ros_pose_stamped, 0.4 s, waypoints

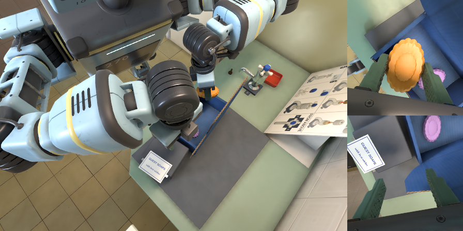R 506 -38 230, 6 10 -99, -24 97 8, 62. L 398 156 148, 17 20 -96, 84 -54 3, 51. Base. Camera 621 -145 672, -35 26 -90, 54 84 3
right_pose: {position: {x: 0.5065, y: -0.0376, z: 0.2304}, orientation: {x: -0.122, y: 0.991, z: 0.046, w: 0.034}}
right_gripper: {position: 0.0623}
left_pose: {position: {x: 0.3980, y: 0.1561, z: 0.1483}, orientation: {x: -0.869, y: -0.477, z: -0.124, w: 0.050}}
left_gripper: {position: 0.0510}
base: {forward: 0.0000, left: 0.0000, turn_left: 0.000}

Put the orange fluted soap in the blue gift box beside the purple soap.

right_pose: {position: {x: 0.5067, y: -0.0375, z: 0.2306}, orientation: {x: -0.122, y: 0.991, z: 0.047, w: 0.034}}
left_pose: {position: {x: 0.4041, y: 0.1297, z: 0.1260}, orientation: {x: -0.901, y: -0.408, z: -0.137, w: 0.060}}
left_gripper: {position: 0.0413}
base: {forward: 0.0000, left: 0.0001, turn_left: 0.000}
